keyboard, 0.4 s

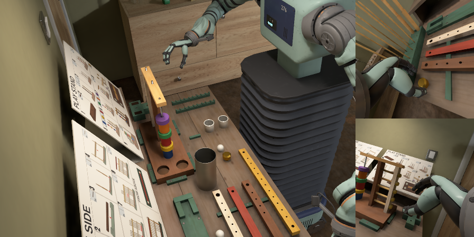R -72 672 1135, -27 71 -65, -85 -50 -19, 46, tips 12 10 105, 18 69 105, 4 68 105. L 285 825 378, 0 100 1, 46 -1 89, 46, tips 13 -11 104, 18 -69 105, 4 -70 105. Base. Camera 882, -6 64 77, 100 9 0

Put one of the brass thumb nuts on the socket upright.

L> d5 s7 e11
